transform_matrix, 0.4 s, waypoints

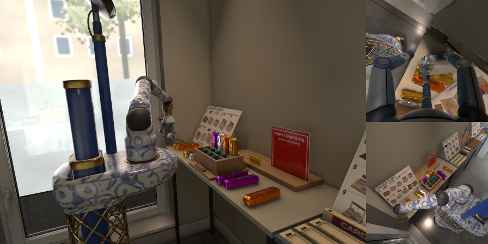R 360 515 83, 1 1 -100, 100 -1 1, 54, tips 0 -39 147, 29 16 148, -28 15 148. Base. Camera -108 -944 449, 36 92 -18, 93 -38 -5
matrix: 0.005 1.000 0.007 0.360 1.000 -0.005 0.006 0.515 0.006 0.007 -1.000 0.083; gripper: 0.054; thumb: 0.000 -0.039 0.147; index: 0.029 0.016 0.148; middle: -0.028 0.015 0.148
base: 0.000 0.000 0.000

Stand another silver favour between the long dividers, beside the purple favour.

matrix: 0.006 1.000 0.006 0.361 1.000 -0.006 0.003 0.503 0.003 0.006 -1.000 0.180; gripper: 0.039; index: 0.024 0.015 0.147; middle: -0.024 0.014 0.147
base: 0.000 0.001 0.000
